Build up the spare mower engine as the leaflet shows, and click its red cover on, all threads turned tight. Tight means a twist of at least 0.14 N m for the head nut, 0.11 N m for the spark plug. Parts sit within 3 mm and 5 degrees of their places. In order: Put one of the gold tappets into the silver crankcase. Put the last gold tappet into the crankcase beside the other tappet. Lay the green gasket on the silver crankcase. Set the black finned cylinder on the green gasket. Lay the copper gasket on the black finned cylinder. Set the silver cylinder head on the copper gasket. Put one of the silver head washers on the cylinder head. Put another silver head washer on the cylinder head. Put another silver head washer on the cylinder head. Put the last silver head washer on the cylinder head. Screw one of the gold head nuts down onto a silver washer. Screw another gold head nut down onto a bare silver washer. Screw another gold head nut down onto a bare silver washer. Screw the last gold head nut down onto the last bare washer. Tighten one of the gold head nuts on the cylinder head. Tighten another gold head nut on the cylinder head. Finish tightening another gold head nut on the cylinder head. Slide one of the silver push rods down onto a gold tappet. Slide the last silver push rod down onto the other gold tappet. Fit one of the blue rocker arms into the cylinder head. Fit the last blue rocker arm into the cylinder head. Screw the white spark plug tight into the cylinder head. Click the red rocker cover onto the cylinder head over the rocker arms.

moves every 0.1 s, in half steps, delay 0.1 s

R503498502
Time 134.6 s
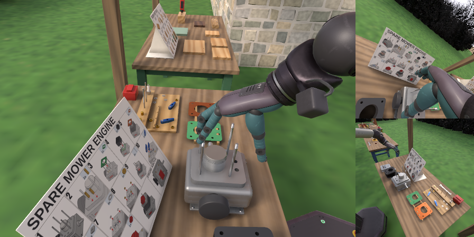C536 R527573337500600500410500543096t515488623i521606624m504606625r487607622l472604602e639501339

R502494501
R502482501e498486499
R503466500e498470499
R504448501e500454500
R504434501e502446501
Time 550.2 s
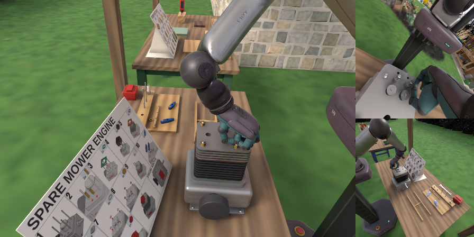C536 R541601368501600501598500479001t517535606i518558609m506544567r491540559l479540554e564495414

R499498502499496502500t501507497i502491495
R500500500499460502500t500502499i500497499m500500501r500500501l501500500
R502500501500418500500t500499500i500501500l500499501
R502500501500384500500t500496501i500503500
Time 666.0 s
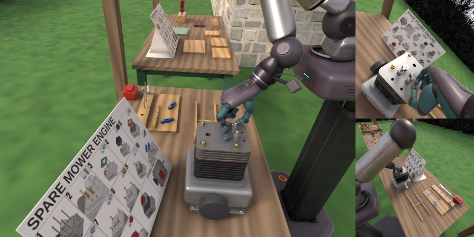C536 R542601390500600500402500482004t518533606i518562608m507543571r490540562l479539557e558492464

Rm500500502r500500502
R502498501499502502500t500504500i500495500r500499502l500500502
R502498501499506502500l500500501
R502500501500530500500i500495500r500500501e484512477
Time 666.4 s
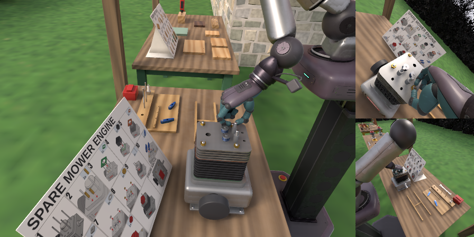C536 R542601390500600500402500482001t517535606i518560608m507543574r490540566l479539559e558492464

R504500501500568500500t500498500i500499499
R504500501500602500500t501501498i501496497m500501499r500500499l500500499
R506500499500622500500t501506496i501493496m500500497r500500497l501500497e464540401
R507500500500632500500t502509496i502492496
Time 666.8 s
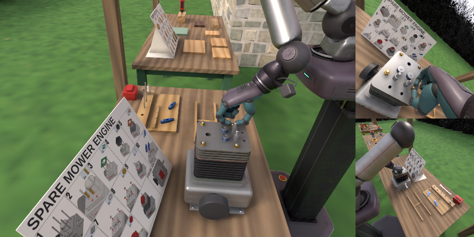C536 R542602390500600499402500519002t517534606i518558607m507543574r490540565l479539559e555494457

R506498499502634501500m500500497r500500497
R507498497503612500500t502510495i502491496m500500497r500500497l501501497
R504500498503574500500m500500497
Rm500500497r500500497
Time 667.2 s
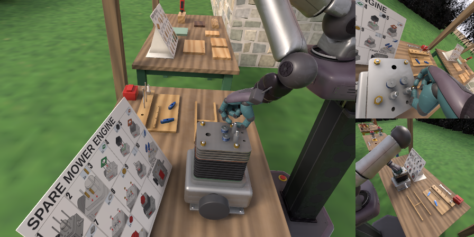C536 R542601390499600500435500576001t517534606i519559608m507543570r490540562l479539555e550501444

R503500500m500500497r500500497l500500498
hold
Rm500500497r500501497l500500498
R503500500500492500500t501507496i501493496r500501499
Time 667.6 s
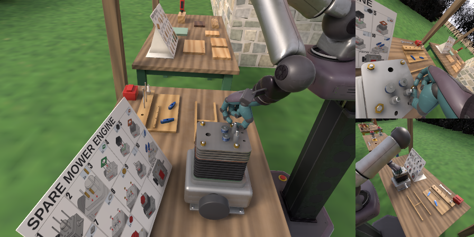C536 R543601390500600501443499582001t518534606i519559608m507543567r490540559l479540553e550502441

R500500500499454502500t500502499i500497499m500500501r500500501l500500501e503490524
R499500502497412500500t500499500i500501500
R499500502498378499500t500497501i500503500
R500498503500362500500e528458593
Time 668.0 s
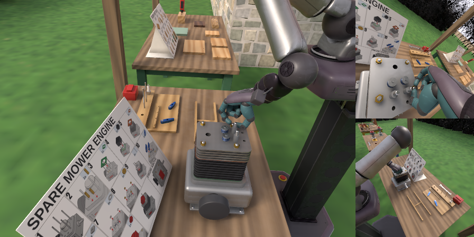C536 R542602390500600500423500564001t518534606i519559608m507543567r491540559l479540553e550501444

R502498504500356500500t500498500
R502498504499362502500i499501500m500500503r500500502l500500502
R505498503500398503500e533474589
R505498503500440503500m500500504
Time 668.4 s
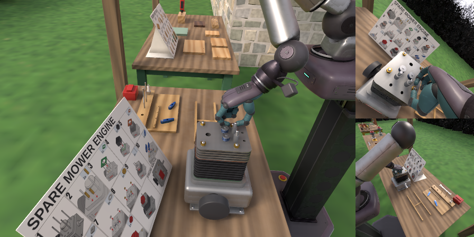C536 R542602390500600500400500494005t518532606i519562608m507543568r491540560l479540555e555494459

Rm500500503r500500502l500500502
R502498501m500500503
Rm500500503r499500504l501499503
Rl501499503
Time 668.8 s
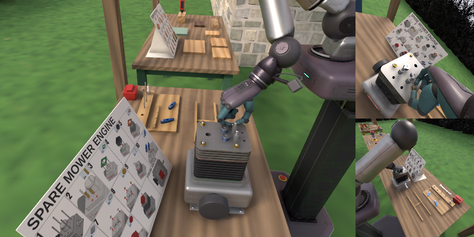C536 R542602390499600500403499477005t518532606i518562608m507543572r491540562l478540557e558493466

Rt500505500i501495500r500500503
Rl500500501
R501496498i500495500
Ri500494499
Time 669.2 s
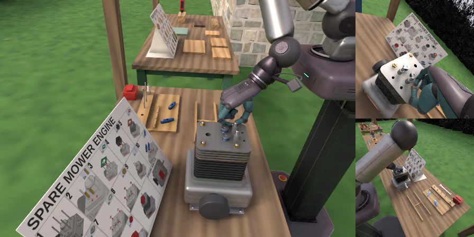C536 R542602390499600500403499477001t518535606i519559609m507543574r490540566l479539560e558492466

R503498500500516500500t500501498i500495497
R503500500498544499500t502510494i503487492m500500498r500501498l500501498
R504500501500570500500t503518488i505481486m500500497r500500497l501500497e474520440
R506498499500582500500t503521486i504479484m500500497l501500497
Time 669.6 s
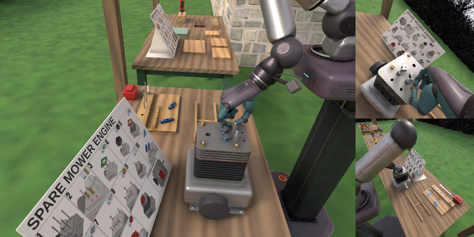C536 R542601390500600500401500484001t517535606i519558609m507543574r490540566l479539559e557493464

R507500497500586500500t503522486i502478484m500500497r500500497l501500497
R507500500500586500500m500500497r500500497
R507500500500586500500m500500497l500500498e477532432
R507500500501586498500t506522485i505477483m500500497r500500497l500500498
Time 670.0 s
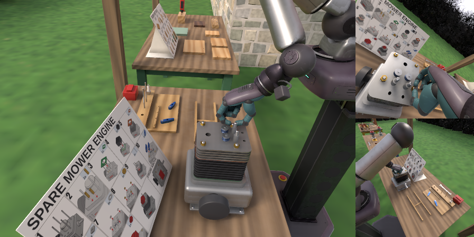C536 R542601390499600499406500534001t515535607i519558609m507543569r491540561l479539555e553496453

R507502500501586498500
R507502500500586500500t506522485m500500497r500500497l500501498
R507500500500572500500
R507500500502548501500
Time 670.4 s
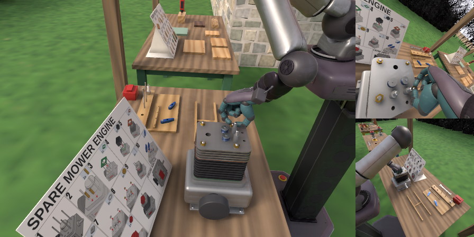C536 R542601390499600499431500573001t514535607i519558609m507543566r491540558l479540553e550500445

Rm500501498r499501499l500501499
hold
hold
Ri505477482m500501499r500501499l500501499
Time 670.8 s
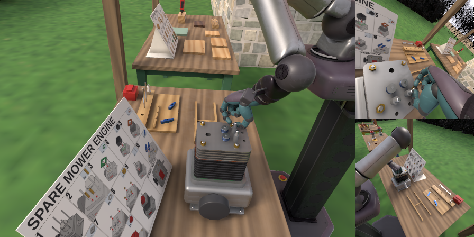C536 R542601390499600500443499582001t514535607i519558609m507544563r490541557l479541552e550502441

hold
hold
Rr500502499
hold
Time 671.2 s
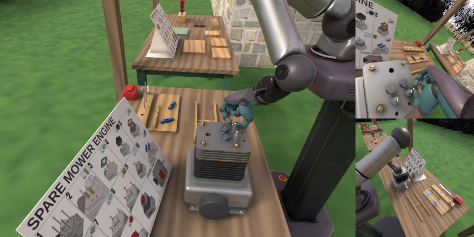C536 R542601390499600500443499582001t514535607i519558609m507545563r490542556l478542551e550502441

hold
Rt504512493i502487492r499500500
Rt499500500i500499500r500499500
Rt500498500i500502500
Rt500495500i500504500
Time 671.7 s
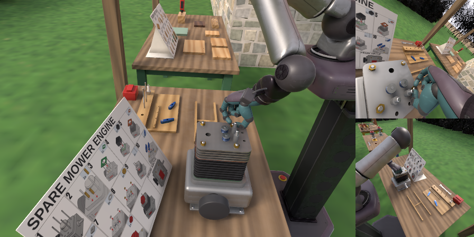C536 R542601390499600500443499582001t514535607i519558609m507545563r490543556l478542551e550502441

Rt500496500i500504499
Ri500503500
R500500503i499503500m500500501r500500501l500500501
Rt502500500i500501499m500499505r500499504l500499501
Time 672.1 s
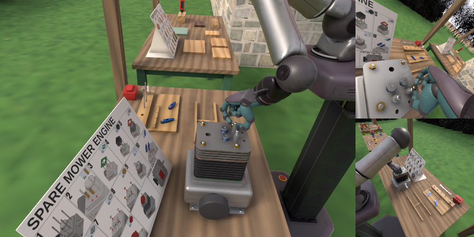C536 R543601389499600500443499582007t514531607i519563609m507545563r490542556l478542551e550502441

Ri499499499m500498507l501498505
Rt503500500m500498508r500499507l500499504
Rm499500506l501498504
Rt501501500m499500504r500499504l500499504
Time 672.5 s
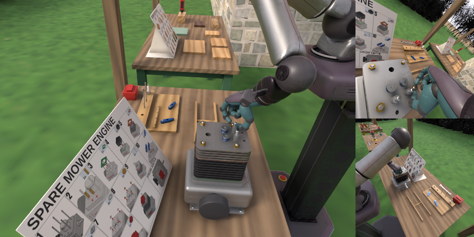C536 R543601390499600500443499582006t516531607i518563608m507543570r490541561l478540555e550503441

Rr500500502l501499504
Rm500500502r500500502l500500502
R502498501498492499500l500500501
R500498503498456499500e504490525
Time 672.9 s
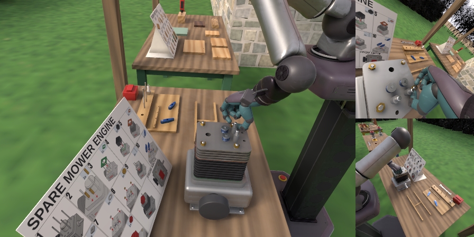C536 R543601390499600500443499582006t517532607i518563608m506543573r490540565l479539559e550503441

R500498503500412500500
R499498504500378500500
R502498504500362500500e528458593
R502498504500358500500
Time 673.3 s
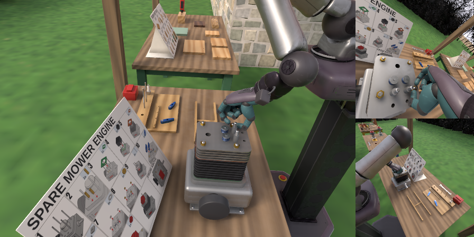C536 R542602390500600500423500564005t517532607i518563608m506543574r490540566l478539559e551499447

R502498504499362502500
R503498502499398502500e532478591
R505498503
R504498501499476502500
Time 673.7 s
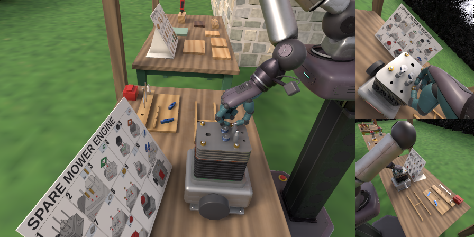C536 R542602390500600500401500487005t517532607i518563608m506543574r490540566l478539559e557493463

R502498501
hold
hold
Rt500504500i501494500
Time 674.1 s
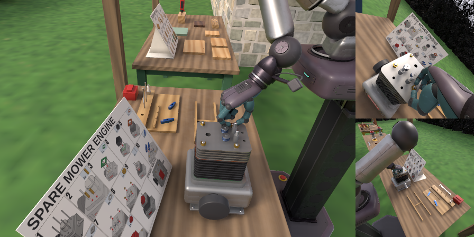C536 R542602390500600500403500476005t517532607i518562608m506543574r490540566l478539559e558493466

hold
Rt500504500i501494500
Ri500499499
Rt501502497i501494496m500500499
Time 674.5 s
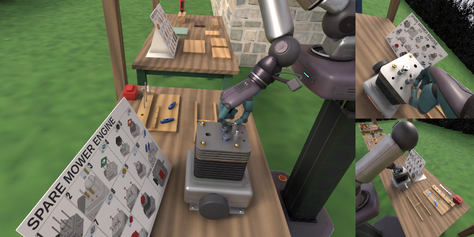C536 R542601390500600499403499477001t517535607i518558609m506543574r490540566l478539559e558493467

Rt502510493i503486491m500500497r500500498l501501498
Rt503518487i505479485r500500497
Rt503520487i505478484m500500497l501500497
R504498501500514500500t503522486i506477484m500500497r500500497l500500498
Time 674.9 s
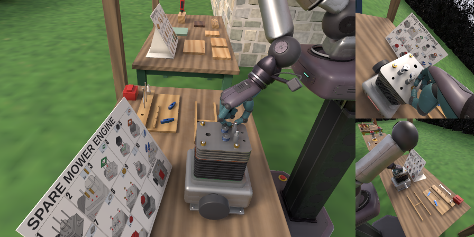C536 R542601390500600499403500477001t518535606i518558609m506543572r490540564l479540558e558493467

R504498501500538500500m500500497r500500497l500500498
R506498499500560500500i505477483m500500497l500500498
R506500502500572500500m500500497r500500497l500501498e474520436
R506500502500574500500
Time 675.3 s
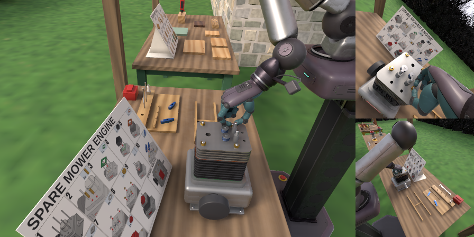C536 R542601390500600499400500496001t516535607i518558610m506543568r491540561l479540555e556493462

R506500502500574500500m500500497r500501497l500501498
R506500502501562498500
R506500502503542500500t507522485m500500497r499501498l500501498
hold
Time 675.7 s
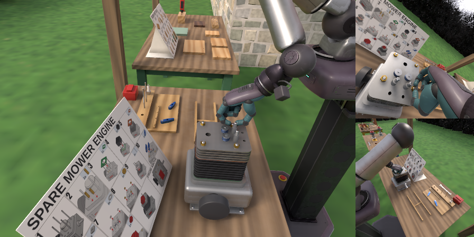C536 R542601390499600499404500530001t513535607i519558610m506544565r491541558l479541553e553496453

hold
Rt508522484m500502499r500501499
hold
hold
hold
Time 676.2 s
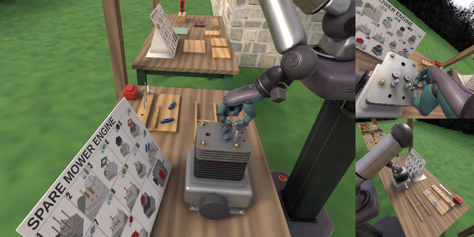C536 R542601390499600500408499538002t513535607i519558610m506545563r490542556l478542551e552497450

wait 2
Rt505512493i502487492
Rt500500499i500499500
Rt500498500i500502500
Rt500495501i500504500
Rt500495501i500505500
Rt500498500i500503500
Ri500503500m500500501r500500501l500500501
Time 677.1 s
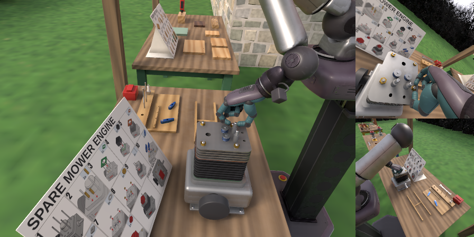C536 R542601390500600500408500538008t513530607i518563610m506545563r490542556l478542551e552497450

Rt502501499i499500499m500499505r500500503
Rt503501500m500498507r500499503l501498505
Rt503501500m500498508r500498507l500499503
Rt502500500i500499499m500500506
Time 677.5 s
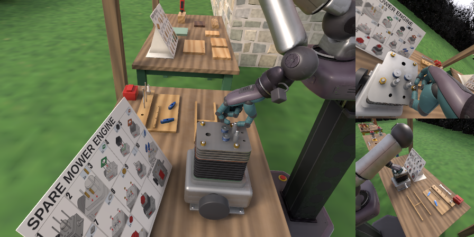C536 R542601390500600500408500538007t515531607i518563609m506544568r490541559l479540554e552497450

Rm500500504l501498503
Rr500500502l501499504
Rt501500500m500500502r500500502l501499503
R502500501499494502500
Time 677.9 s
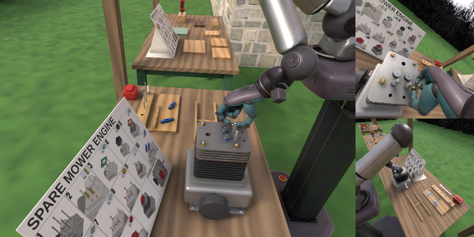C536 R542601390500600500408500539006t517531607i518563608m506543573r490540565l479539558e552497450

R500500503499464502500i500499500l500500501e507494532
R500500503498430499500
R499498504500404500500
R500496503500398500500e532478593
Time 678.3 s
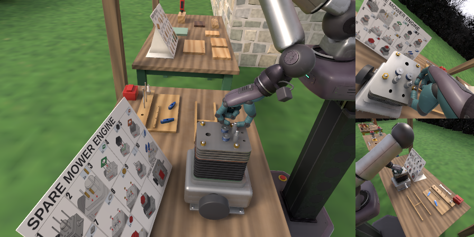C536 R542602390500600500402500518006t517531607i518562608m506543574r490540566l479539559e553496454

R503496502499422502500
hold
hold
hold
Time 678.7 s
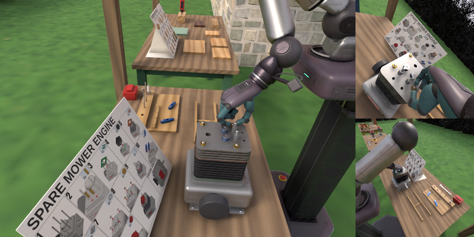C536 R542601390500600500402500478006t517531607i518562608m506543574r490540566l479539559e557493466

R502498501500498500500
hold
R500498500
hold
Rt500505500i501494500
hold
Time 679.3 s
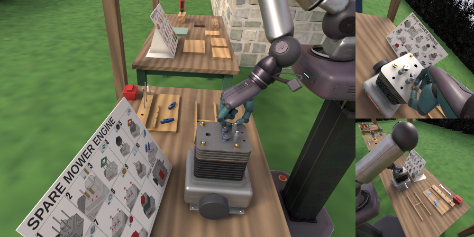C536 R542602390500600500403500476006t517531607i518562608m506543574r490540566l479539560e558493467

Ri501494500
Ri500499499
Rt501506496i502491495m500500498r500500499l500500499
Rt502514490i504483488m500500497r500500497l500500497
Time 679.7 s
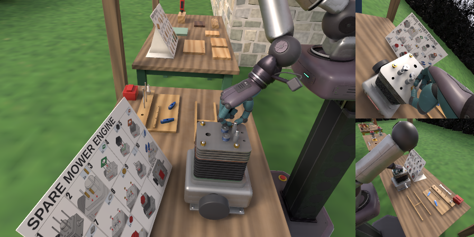C536 R542601390500600500403500477001t517535607i518558609m506544575r490540566l479539560e558493467

Rt503521485i505477483l501500497
Rm500500497r500500497
R506500499500516500500t503522485m500500497r500500497l501501498
R506500499500548500500m500500497l500500498
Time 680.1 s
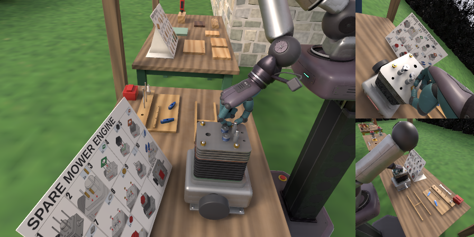C536 R542601390500600500403500477001t517535607i518558609m506544571r490540563l479539556e558493467

R506500499500560500500m500500497r500500497l500500498
R506500499500548500500i505477483m500500497r500500497l500500498
hold
Rt506522485m500500497r500501498l500501498
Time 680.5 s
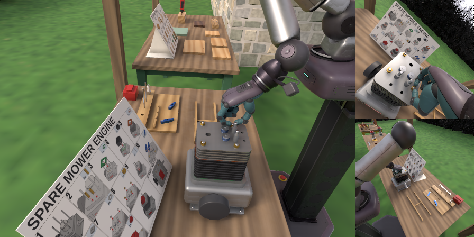C536 R542601390499600500400499502001t514535607i519558609m506544567r490540559l479540554e555494460

hold
hold
Rm500501498r499501498l500501499
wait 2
Rt504512493i502487492r500501500
Rt499500500i500499500m500499501r501500501l500499501
Rt500498500i500502500
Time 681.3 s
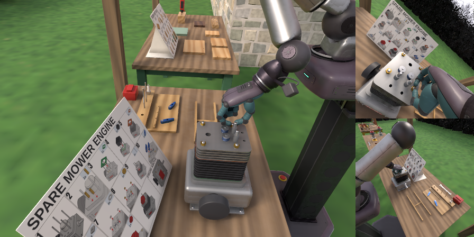C536 R542601390499600500400499505001t514535607i518558609m507545563r490541557l478541551e555494459

Rt500495501i500504500
Rt500496500i500505500
Rt501498500i500504500m500500501r500499501
Rt502500499i500501499m500500505r499500503l501499502
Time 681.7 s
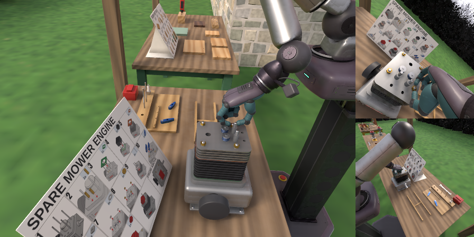C536 R542601390500600500400500505007t514531607i518563609m507544564r491541557l478540552e555495458

Rm500500506r499499504l501499505
Rt502500500m500500506
Ri500499499m500500505
Rm500500504r500500502l500500502
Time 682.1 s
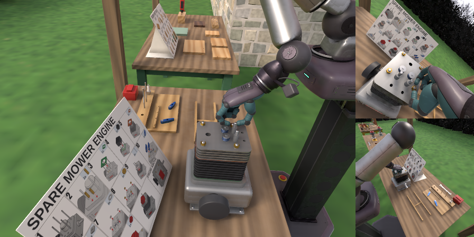C536 R542601390500600500400500505007t516531607i518563608m507544571r490540562l479539557e555495458

Rr500500502l500500502
Rt501501500r500500502
Rr500500502l500500502
R503498502500496500500r500500502
R500500503500472500500e506500529
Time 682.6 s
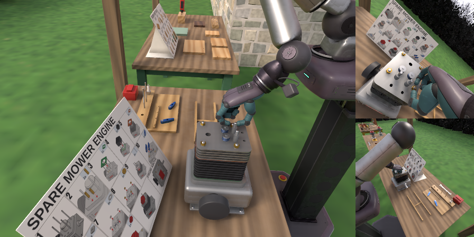C536 R542601390500600500400500505006t517532607i518562608m507544574r490540565l478539559e555495458

R500500503500450500500
R500500503500452500500
R502498504500468500500
hold
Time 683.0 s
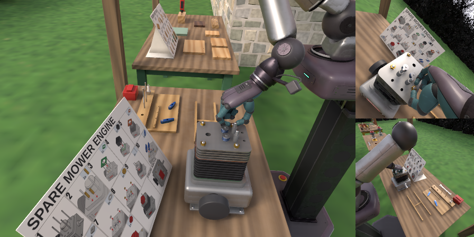C536 R542602390500600500401500484006t518532607i518562608m507544574r490540566l478539560e556494464

R502498501
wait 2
Rt500504499i500495500
R502500501
Rt500504500i500495500
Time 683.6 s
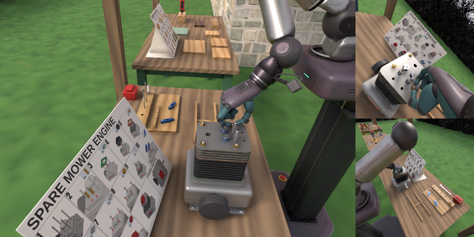C536 R542602390500600500402500480005t518533607i518561608m507544574r490540566l478539560e557493465

R502500501i500500499
Rt501506496i502492495m500500499r500500499l501500499
Rt502515491i504484490m500500497r500500497l501500497
Rt503521485i505478485
Rm500500497r500500497l501500497
R503500502499516502500t503523484i505478484m500500497r500500497l501501497
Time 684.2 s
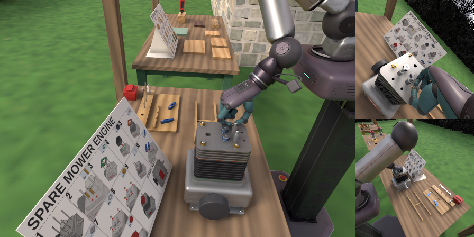C536 R542602390500600500402500480001t518535606i518559608m507544571r490540563l479539558e557493465

R503500502499546502500m500500497e482516460
R504500501500558500500m500500497r500500497l500500498
R504500501500546500500m500500497r500501497l500500498
hold
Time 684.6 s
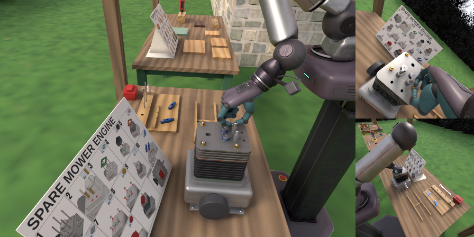C536 R542601390500600499400500497001t516535607i519559608m507544568r490540560l479540555e555495461

Ri505477484m500500497r500501498l500501498
hold
hold
Rt507523483m500501498r500501499l500501499
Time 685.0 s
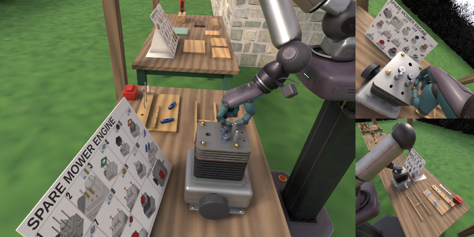C536 R542601390500600499400500507001t515535607i518559608m507544564r490541557l478541552e554495458

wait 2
Rt505517489i503483489
Rt502505497i501494497
Rt500499500i500501500m500500501
Rt499496500i499504500
hold
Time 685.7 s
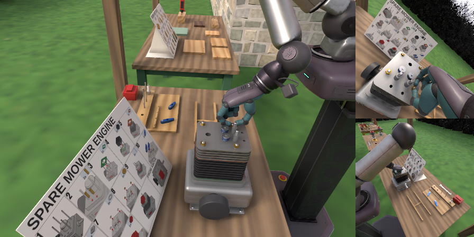C536 R542602390500600499400500508002t515535606i519559608m507545563r490542556l478542552e554495458

hold
Rt501499500m500499505r500500503l501498503
Rt502500500m500498507r500499504l500499503
Rt503500500m500499507r500499508l500498506
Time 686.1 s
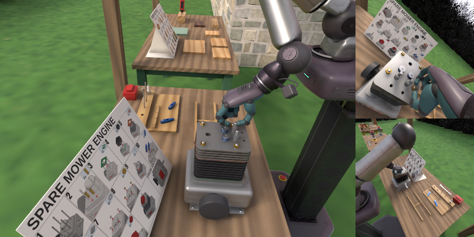C536 R542602390500600500400500508007t515532607i518563608m507544566r490541558l479540553e554496458

Rm500500506l500499504
Ri499499500l501499504
Rr500500502
hold
R500492503i500500499m499500501l500500501
